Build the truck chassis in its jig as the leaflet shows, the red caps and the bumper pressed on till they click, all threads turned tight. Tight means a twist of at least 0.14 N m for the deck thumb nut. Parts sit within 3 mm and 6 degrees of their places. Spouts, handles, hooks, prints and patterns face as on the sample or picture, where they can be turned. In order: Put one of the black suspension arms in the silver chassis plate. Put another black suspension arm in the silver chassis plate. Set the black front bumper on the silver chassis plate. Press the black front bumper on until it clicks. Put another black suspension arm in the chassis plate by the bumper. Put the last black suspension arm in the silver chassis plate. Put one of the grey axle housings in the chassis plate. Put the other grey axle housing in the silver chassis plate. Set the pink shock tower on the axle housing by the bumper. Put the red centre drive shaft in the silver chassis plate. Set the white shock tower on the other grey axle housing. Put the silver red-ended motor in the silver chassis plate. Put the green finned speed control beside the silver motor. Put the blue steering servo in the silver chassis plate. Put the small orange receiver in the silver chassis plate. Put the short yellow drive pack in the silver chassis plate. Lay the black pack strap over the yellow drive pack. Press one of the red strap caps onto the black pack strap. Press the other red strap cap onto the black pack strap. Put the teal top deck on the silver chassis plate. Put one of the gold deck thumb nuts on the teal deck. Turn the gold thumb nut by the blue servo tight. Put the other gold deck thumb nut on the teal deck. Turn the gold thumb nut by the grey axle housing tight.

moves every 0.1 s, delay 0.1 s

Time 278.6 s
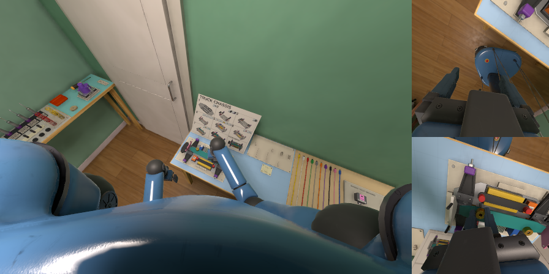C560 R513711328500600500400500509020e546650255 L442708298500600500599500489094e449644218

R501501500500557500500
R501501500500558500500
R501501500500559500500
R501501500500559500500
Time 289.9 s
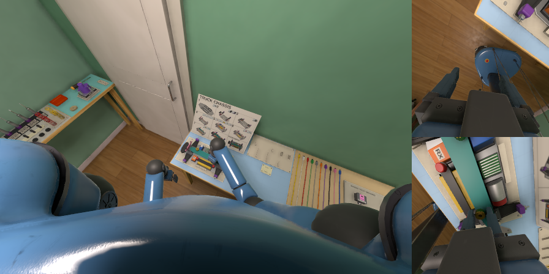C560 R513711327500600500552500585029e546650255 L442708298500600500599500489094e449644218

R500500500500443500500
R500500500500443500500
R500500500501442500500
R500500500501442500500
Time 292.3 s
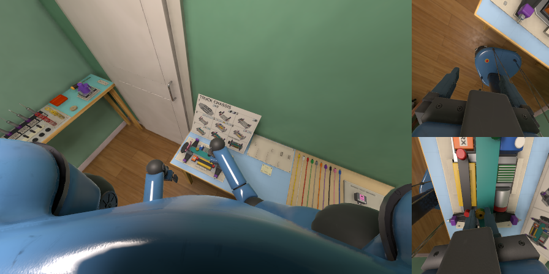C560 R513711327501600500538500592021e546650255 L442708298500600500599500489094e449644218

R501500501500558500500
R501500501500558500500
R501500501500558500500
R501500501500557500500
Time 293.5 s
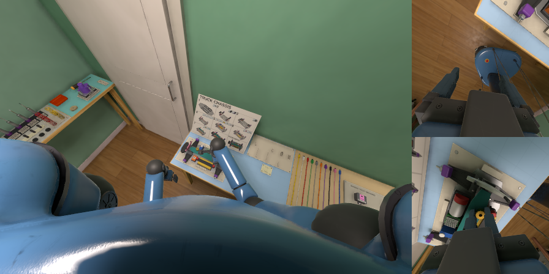C560 R512711327499600500507500400021e547650255 L442708298500600500599500489094e449644218

R501500500500556499500
R501500500500547500500
R501500500500535500500
R501500500500519500500
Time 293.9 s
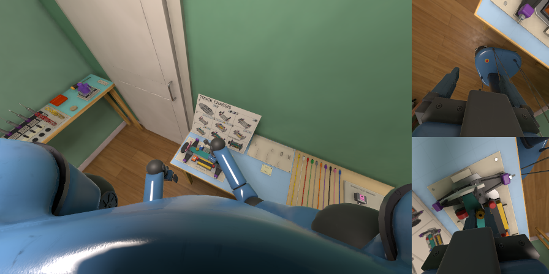C560 R512711327499600500432500426021e547650255 L442708298500600500599500489094e449644218

hold
hold
R501500500500498500510
R501500500500494500507
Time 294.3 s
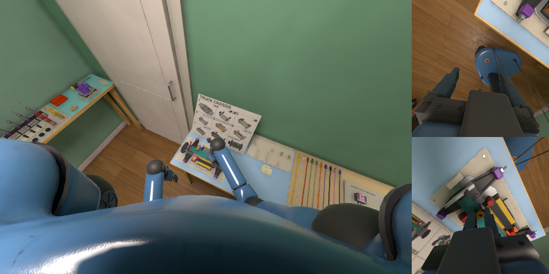C560 R512711327499600500421500439021e547650255 L442708298500600500599500489094e449644218

R501500500500485500500
R501500500500475500500
R501500500500460500500
R500500500500448500500
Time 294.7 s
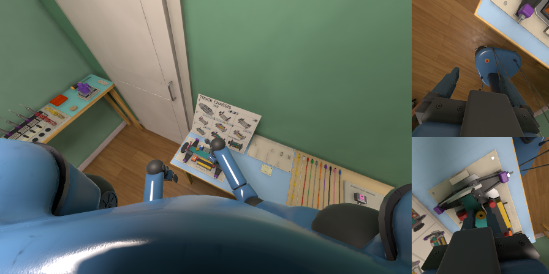C560 R513711327499600500436500423028e547650255 L442708298500600500599500489094e449644218

R499500500500444500500
R499500500500442500500
R500500500500442500500
R500499500500443500500
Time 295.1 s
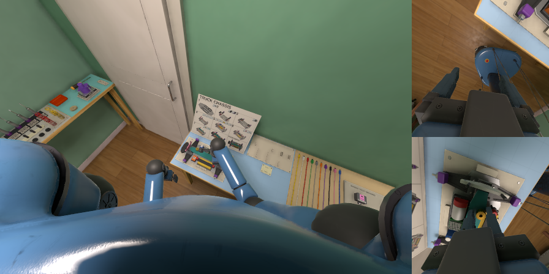C560 R513712327500600500515500401028e546650255 L442708298500600500599500489094e449644218

R500499500500443500500
R500500500500442500500
R500500500500442500500
R500500500500442500500
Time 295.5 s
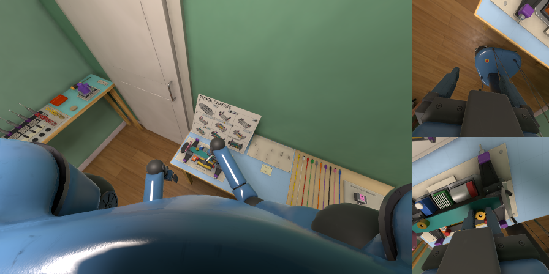C560 R513712327500600499586500449028e546650255 L442708298500600500599500489094e449644218

R500499500500442500500
R500499500500442500500
R500500500500443500500
R500500499500442500500
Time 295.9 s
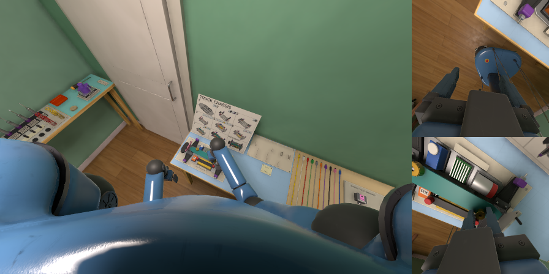C560 R513711328500600500594500535028e546650255 L442708298500600500599500489094e449644218

R500500499500442500500
R500500500500443500500
R500500500500443500500
R500500500500442500500
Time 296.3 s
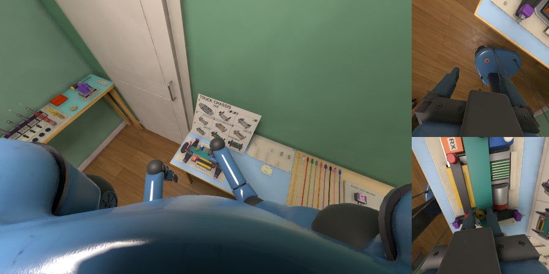C560 R513711327500600500532500595028e546650255 L442708298500600500599500489094e449644218

R500500500500442500500
R501500500500442500500
R500499500500442500500
R500499500500442500500
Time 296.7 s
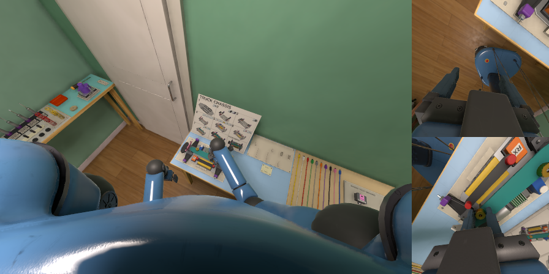C560 R513712327500600500446500584028e546650255 L442708298500600500599500489094e449644218

R500500500500443500500
R500500500500445500472
R500500500500453500500
R500500500500465500500
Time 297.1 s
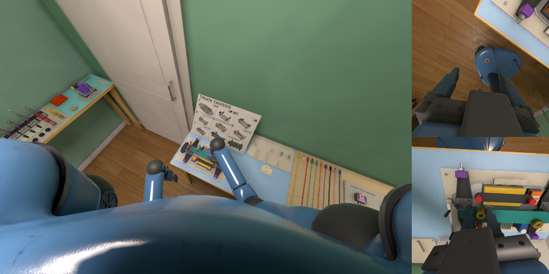C560 R513711327500600500401500513028e546650255 L442708298500600500599500489094e449644218

R500500500500483500500
R500500500500500500500
R501500500500514500500
R501500500500525500500
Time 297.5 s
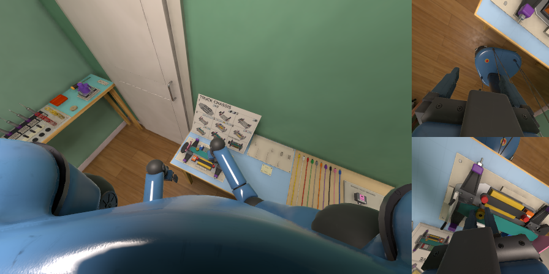C560 R513712328500600500401500483021e546650255 L442708298500600500599500489094e449644218

R501500500500540500500
R501500500500552500500
R501500500500556500500
R500500500500557500500
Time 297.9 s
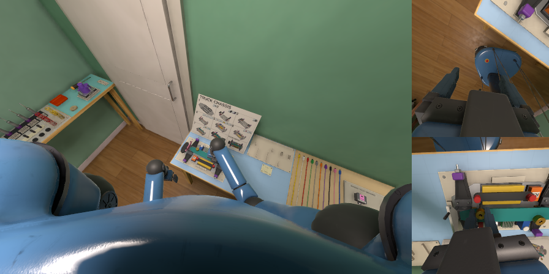C560 R513712328500600500408500540021e546650255 L442708298500600500599500489094e449644218

R500500500500558500500
R500500500500558500500
R500500500500558500500
R500500500500558500500
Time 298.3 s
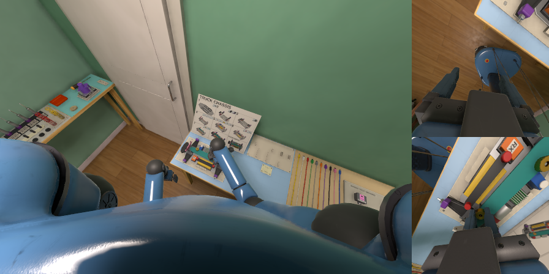C560 R513712327500600500473500596021e546650255 L442708298500600500599500489094e449644218

R500500500500557500500
R500500500500557500500
R500500500500558500500
R500500501500558500500
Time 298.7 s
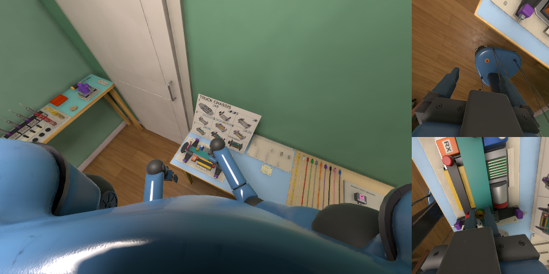C560 R513712327500600500558500582021e546650255 L442708298500600500599500489094e449644218

R500500501500558500500
R500500501500558500500
R501500501500558500500
R501500501500558500500
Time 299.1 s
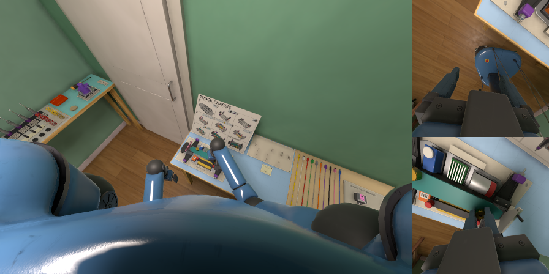C560 R513712327500600500600500506021e546650255 L442708298500600500599500489094e449644218

R501500501500558500500
R501500501500557500500
R501500501500557500500
R501500501500558500500
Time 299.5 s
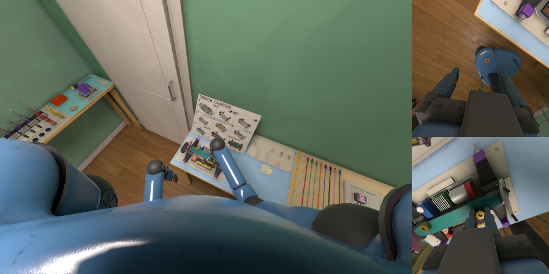C560 R513712327500600500568500426021e547650255 L442708298500600500599500489094e449644218

R501500501500558500500
R501500500500557500500
R501500500500558500500
R501500500500556500500
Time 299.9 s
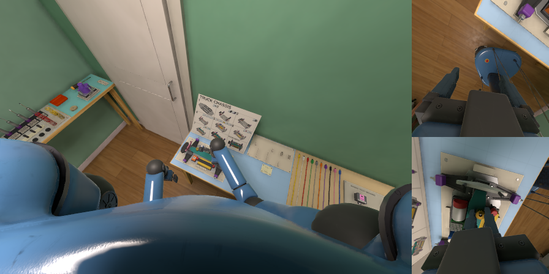C560 R512712327500600500486500401021e547650255 L442708298500600500599500489094e449644218

R501500500500547500500
R501500500500535500500
R501500500500519500500
hold
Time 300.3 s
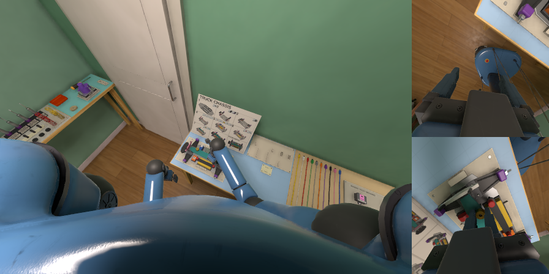C560 R512712327500600500424500435021e546650255 L442708298500600500599500489094e449644218

hold
R501500500500498500510
R501500500500495500507
R501500500500487500500
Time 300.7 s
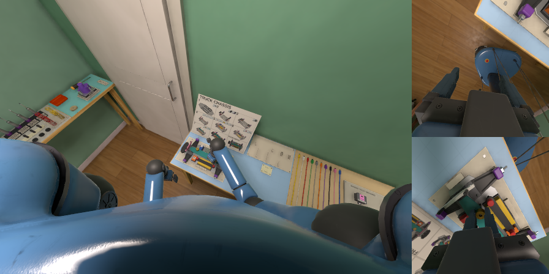C560 R512712327500600500421500438021e546650255 L442708298500600500599500489094e449644218

R501500500500477500500
R501500500500462500500
R501499500500449500500
R500499499500444500500
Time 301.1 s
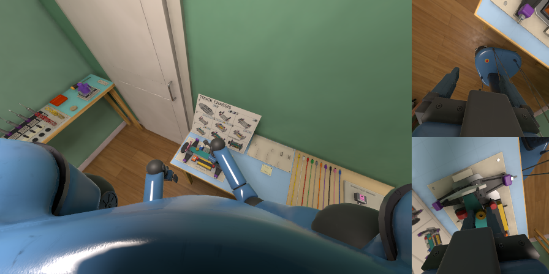C560 R513712328500600500448500414028e546650255 L442708298500600500599500489094e449644218

R499500499500444500500
R500500500500444500500
R500500500500444500500
R500500500500444500500
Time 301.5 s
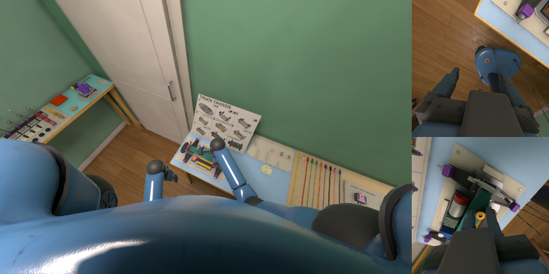C560 R513712327500600500532500405028e547650255 L442708298500600500599500489094e449644218

R500500500500443500500
R500500500500443500500
R500499500500444500500
R500499500500444500500
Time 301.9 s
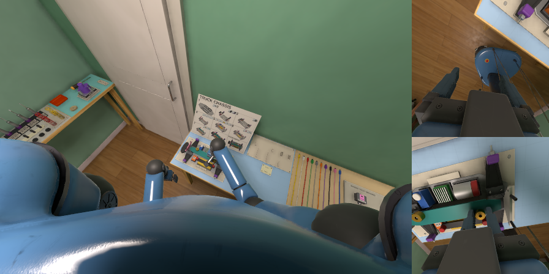C560 R513712327500600500593500463028e546650255 L442708298500600500599500489094e449644218

R500500500500444499500
R500500500500443499500
R500500500500443500500
R500500500500444500500
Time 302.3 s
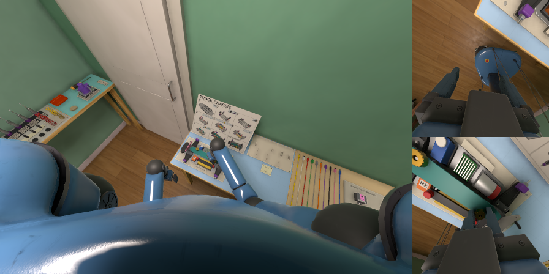C560 R513712327500600500588500547028e546650255 L442708298500600500599500489094e449644218

R500500500500444500500
R500499500500444500500
R500499500500444500500
R500500500500444500500
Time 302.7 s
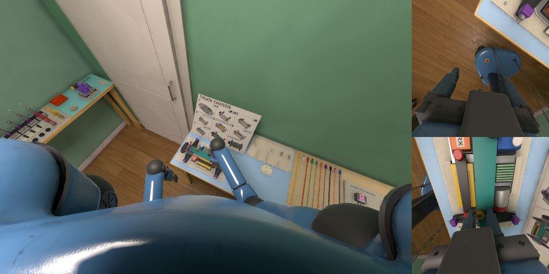C560 R513712327500600500521500598028e546650255 L442708298500600500599500489094e449644218

R500500500500444500500
R500500500500444500500
R500500500500446500472
R500500500500456500500
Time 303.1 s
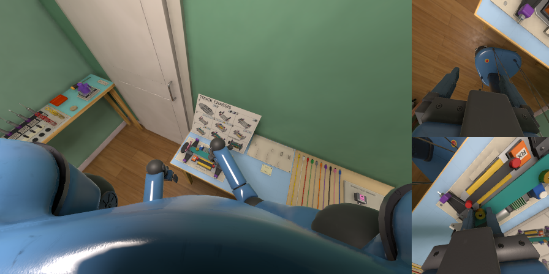C560 R513712327500600500439500579028e546650255 L442708298500600500599500489094e449644218

R500499500500468500500
hold
R500499499500500500500
R500499499500512500500
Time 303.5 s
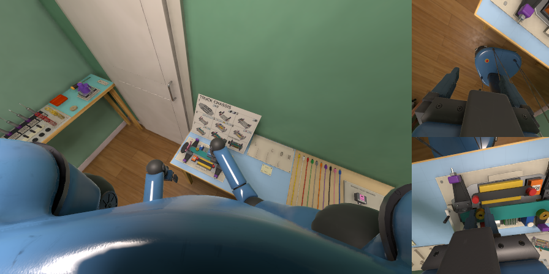C560 R513712327500600500409500541020e546650255 L442708298500600500599500489094e449644218

R500499499500522500500
R500499500500537500500
R500499500500550500500
R500499500500555500500
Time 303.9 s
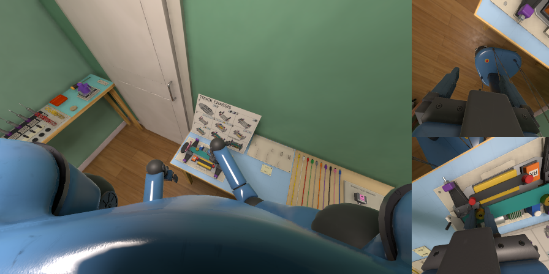C560 R513712327500600500429500570020e546650255 L442708298500600500599500489094e449644218

R500499500500556500500
R500499500500556500500
R500499500500557500500
R500499500500556500500
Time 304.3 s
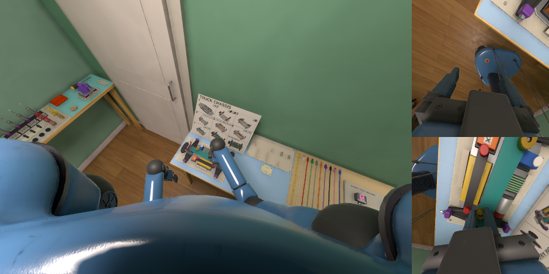C560 R513712327500600500506500600020e546650255 L442708298500600500599500489094e449644218

R500499500500556500500
R500499501500557500500
R500499501500556500500
R500499501500556500500
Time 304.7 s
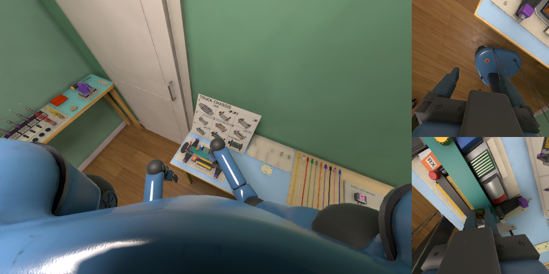C560 R513712327500600500581500559020e546650255 L442708298500600500599500489094e449644218

R500499501500557500500
R500499501500557500500
R501499501500554500500
R501499501500544500500
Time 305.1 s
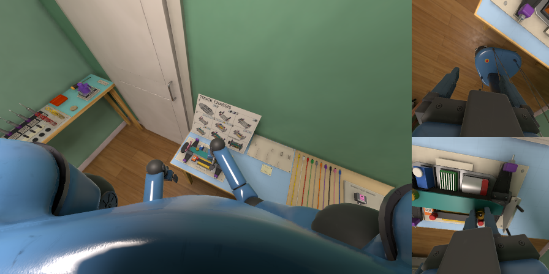C560 R512712327500600500597500477020e546650255 L442708298500600500599500489094e449644218

R501499501500533500500
R501499501500518500500
hold
R501499501500502500500
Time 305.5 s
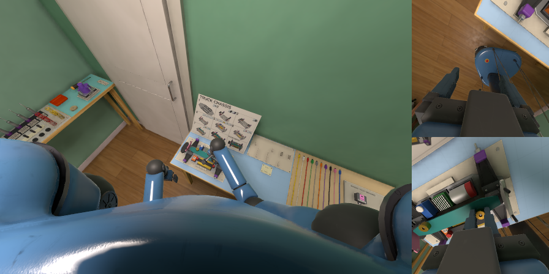C560 R512712327500600500575500434020e546650255 L442708298500600500599500489094e449644218

hold
R501499501500501499510
hold
hold
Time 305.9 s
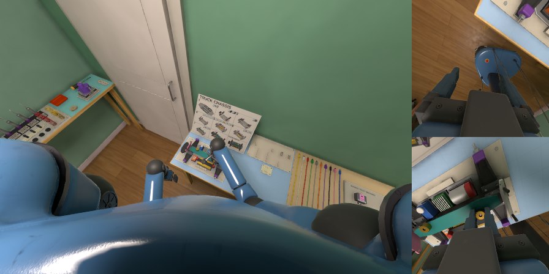C560 R512712327500600500575500433020e546650255 L442708298500600500599500489094e449644218

hold
hold
R500500499
hold
hold
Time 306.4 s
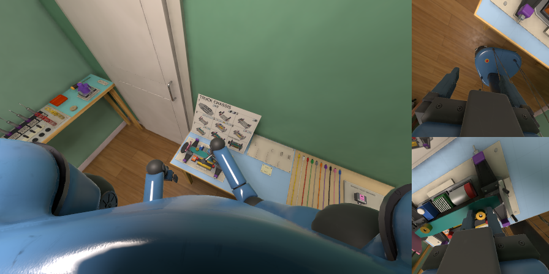C560 R513712327500600500574500433030e546650255 L442708298500600500599500489094e449644218

hold
R500494500
R501487499
R502476495500497500500
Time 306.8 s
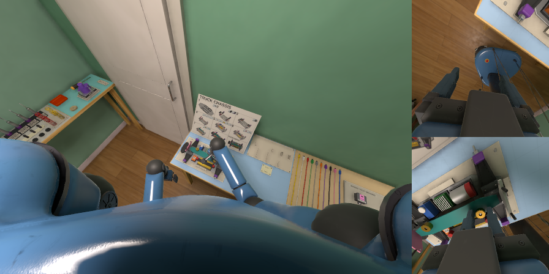C560 R513710327500600500574500433030e546650255 L442708298500600500599500489094e449644218

R504467488500493500540
R507467478500487500540
R509472471500483500540
R508483475500486500540
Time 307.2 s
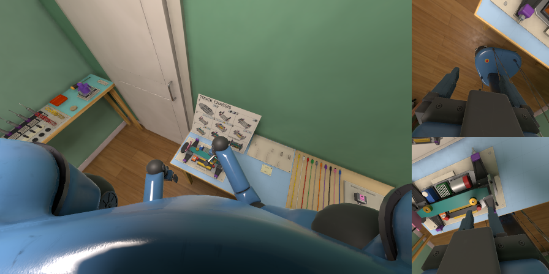C560 R515696320500600500583500444042e548651250 L442708298500600500599500489094e449644218

R506493484499491500540
R503498492499495500531
R501499497
R500500499500499500500
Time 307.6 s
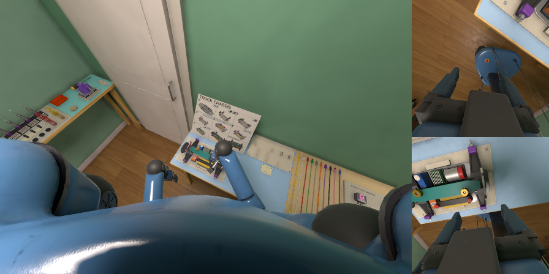C560 R517693314500600500589500455094e551651244 L442708298500600500599500489094e448644218

hold
hold
hold
hold
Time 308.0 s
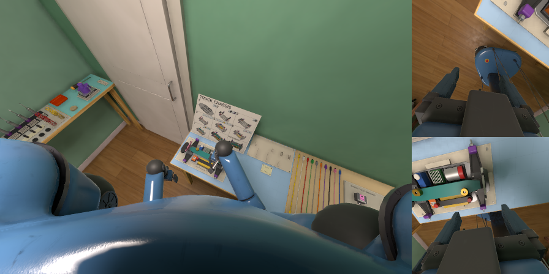C560 R517693314500600500590500456094e552651244 L442708298500600500599500489094e449644218

hold
hold
hold
hold
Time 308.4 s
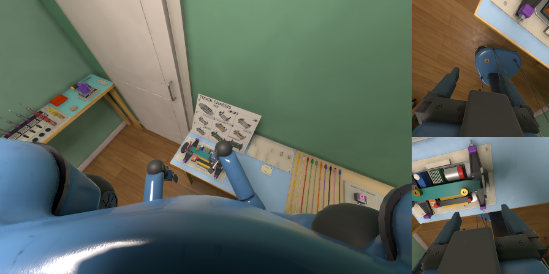C560 R517693314500600500590500456094e552651244 L442708298500600500599500489094e449644218

hold
hold
hold
hold
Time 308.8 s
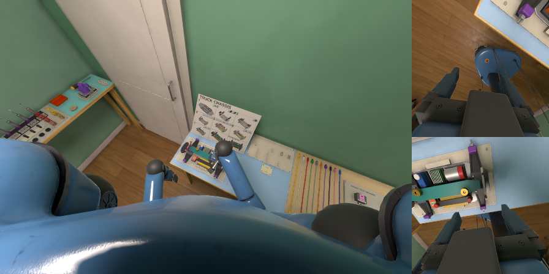C560 R517693314500600500590500456094e552651244 L442708298500600500599500489094e449644218

done
